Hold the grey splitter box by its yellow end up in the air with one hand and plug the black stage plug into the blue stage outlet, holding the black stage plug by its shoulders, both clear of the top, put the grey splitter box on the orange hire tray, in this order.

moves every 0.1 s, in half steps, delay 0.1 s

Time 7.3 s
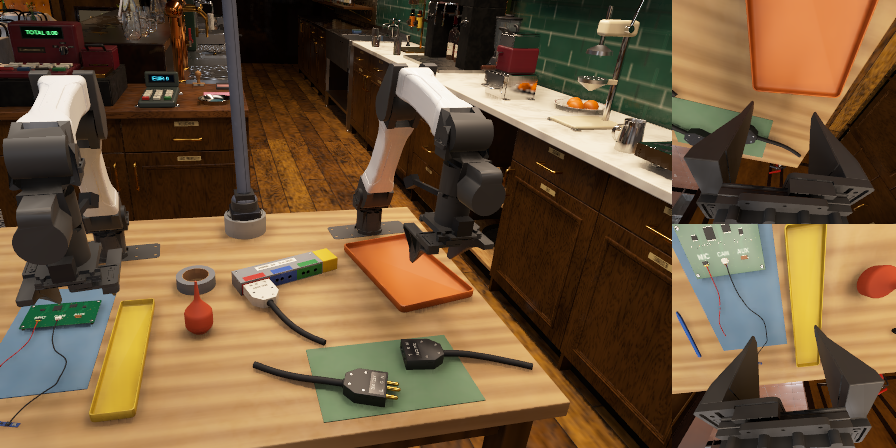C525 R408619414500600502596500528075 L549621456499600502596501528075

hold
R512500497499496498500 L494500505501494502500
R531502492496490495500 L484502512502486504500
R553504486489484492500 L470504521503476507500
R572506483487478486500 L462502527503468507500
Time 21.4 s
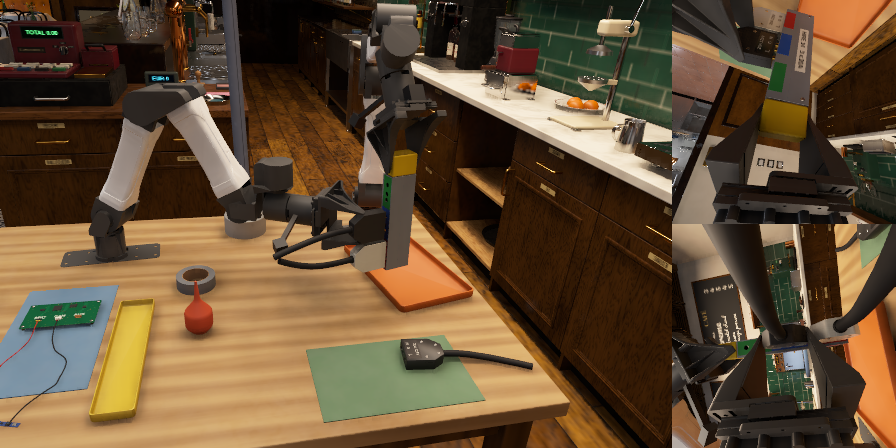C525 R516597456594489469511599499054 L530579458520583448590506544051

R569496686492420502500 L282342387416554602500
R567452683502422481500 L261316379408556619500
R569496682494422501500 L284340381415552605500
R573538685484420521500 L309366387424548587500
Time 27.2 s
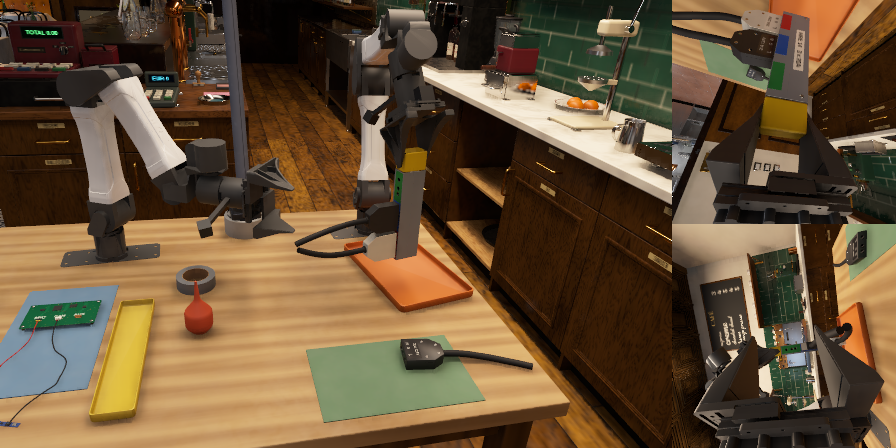C525 R483589451593490466509600497075 L540583479523585453590500543050

L495502587488504503500
L498514580488504503500
L501526572489504501507
L505536553491504500500
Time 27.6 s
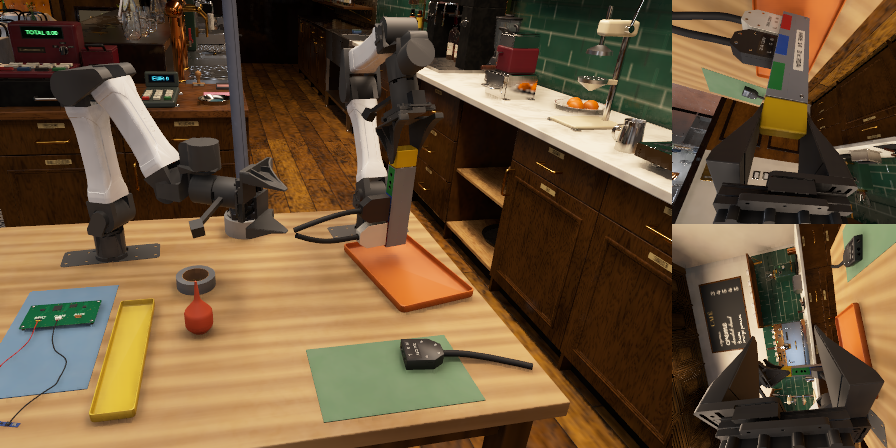C525 R481590451594491466508600498075 L540589501519588457591500541050

L508536527494504501500
L520528473499502503500
L532514423504500505500
L542518393511500508500
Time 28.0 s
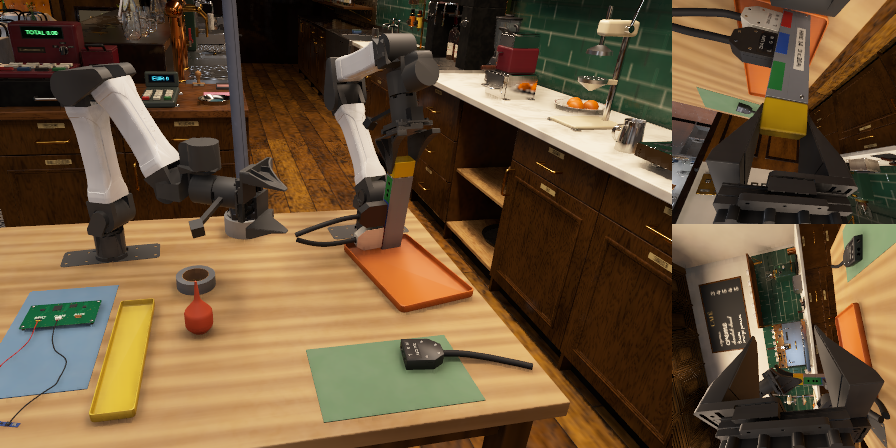C525 R481590451594491466508600498075 L542598505516592465592499539049

L544528388516500510500
L539538395516500510500
L537548400519500511500
L533558411519500511500
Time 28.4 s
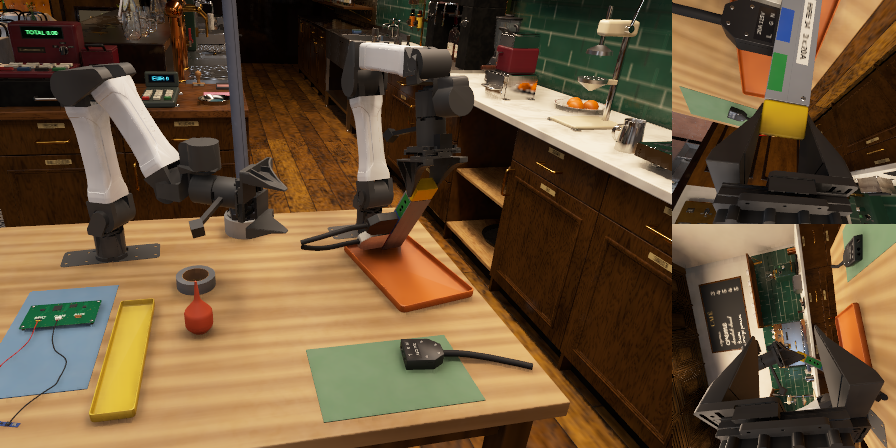C525 R481590451594491466508600498075 L550605486509597478592500539050

L528566420520500510500
L523576432520500510500
L519582442520500510500
L516588455520500510500
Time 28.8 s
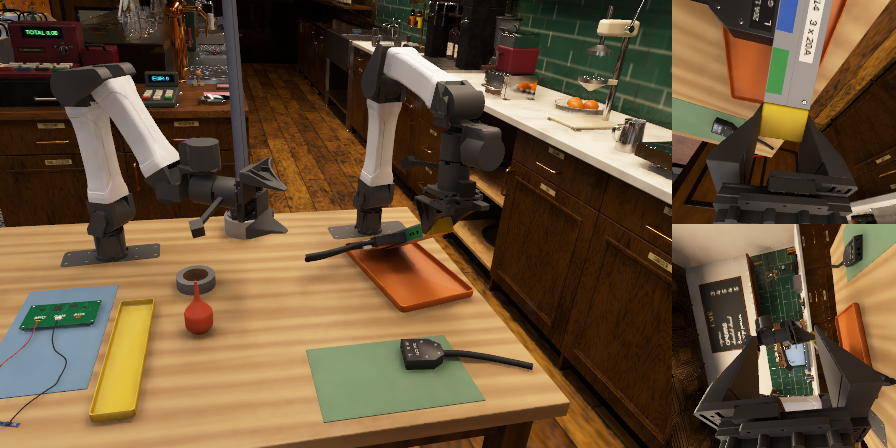C525 R481590451594491466508600498075 L556620473503600493592500540050

L510592466523500511500
L507584477523502511500
L503572488520502510500
L501558497514502507500
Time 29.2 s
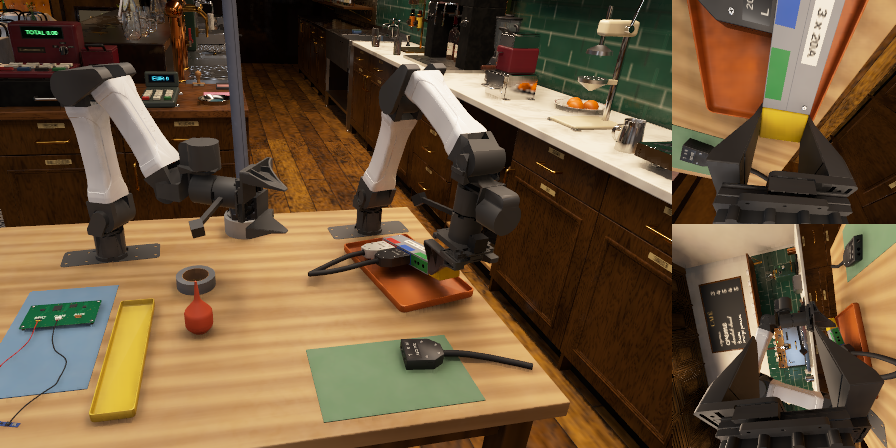C525 R481590451594491466508600498075 L558636468498600506591499540050

L502548499512502506500
L500530500
L500514500
L503510501
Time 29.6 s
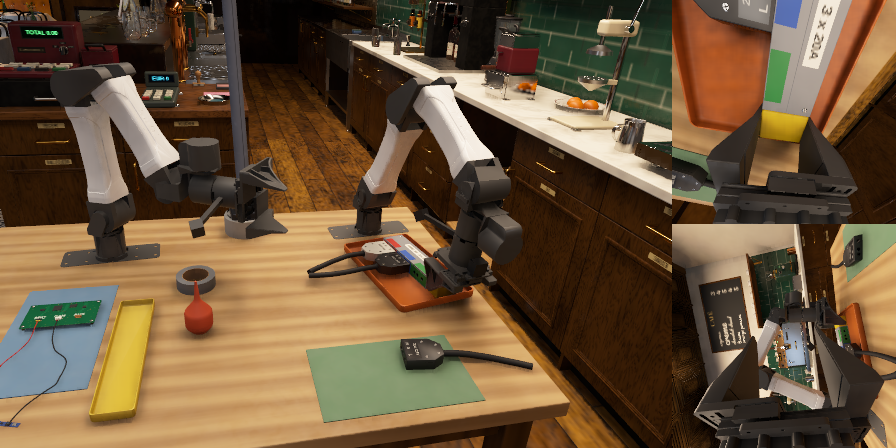C525 R481590451594491466508600498075 L559643468495599512592500540050

hold
L503508501
L504504500502500499500
L504500498499500498514
L504500498
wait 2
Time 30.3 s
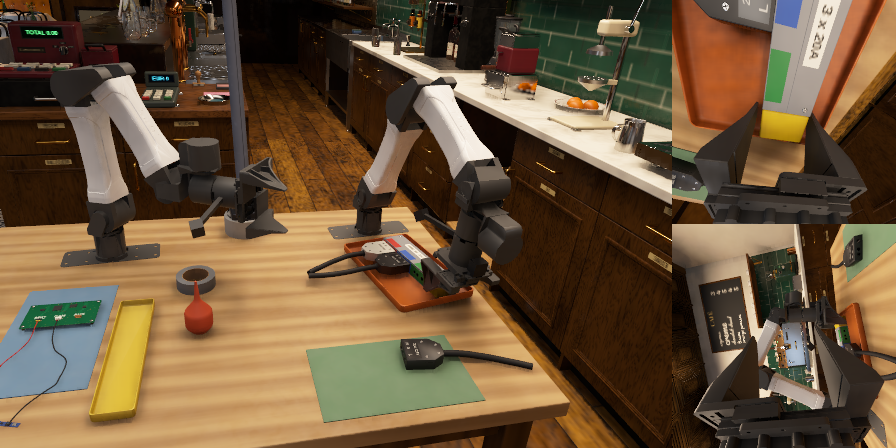C525 R481590451594491466508600498075 L559643468495599512591500540064

L504496500
L506472499494500496500
L508442498488500494500
L511404495477500489500
L510386493471500485511
L505400493472500487500
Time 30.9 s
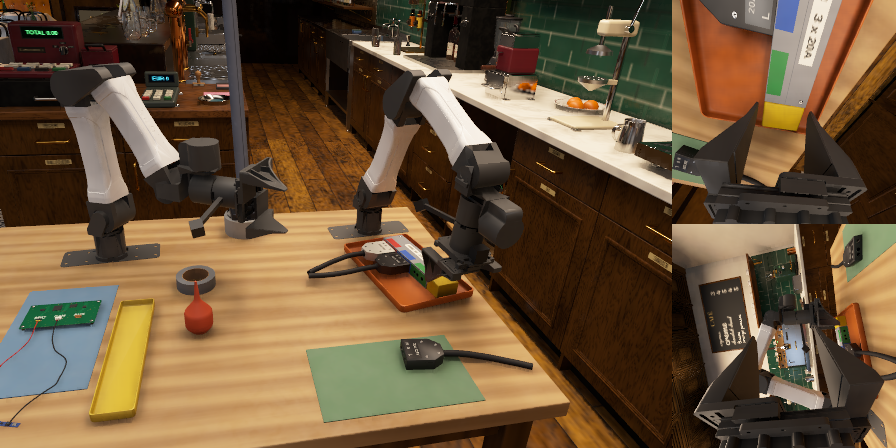C525 R481590451594491466508600498075 L559635468497600506591500541064

L504432498480500492500
L501464502
hold
hold
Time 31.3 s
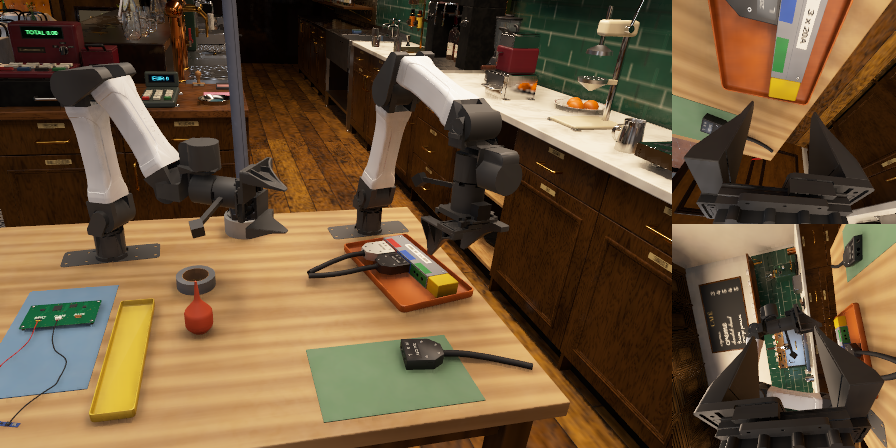C525 R481590451594491466508600498075 L559622467503600493591500541075

hold
L502490499
hold
hold
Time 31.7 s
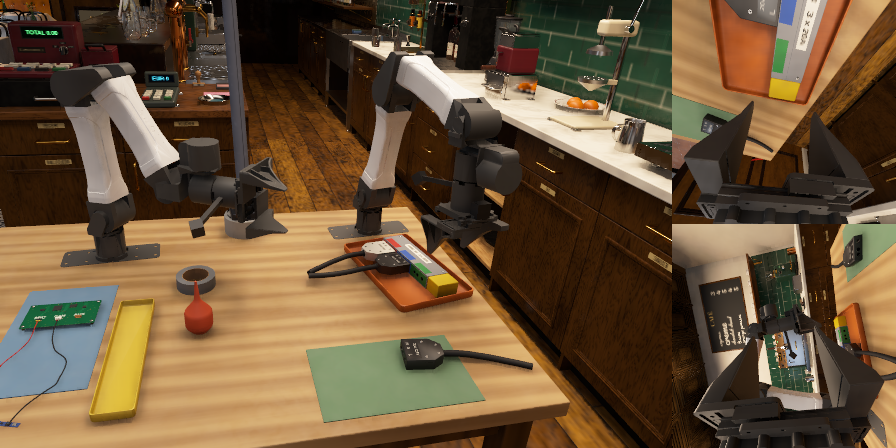C525 R481590451594491466508600498075 L559621467503600493591500541075

hold
hold
hold
hold
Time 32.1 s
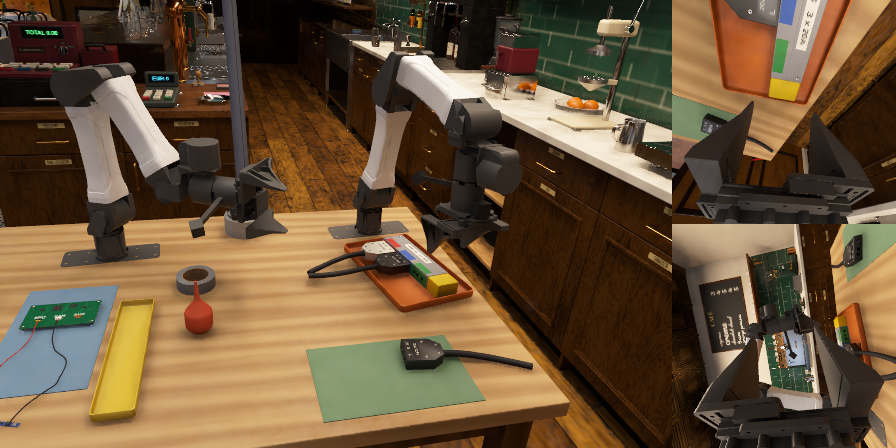C525 R481590451594491466508600498075 L559621467503600493591500541075

done
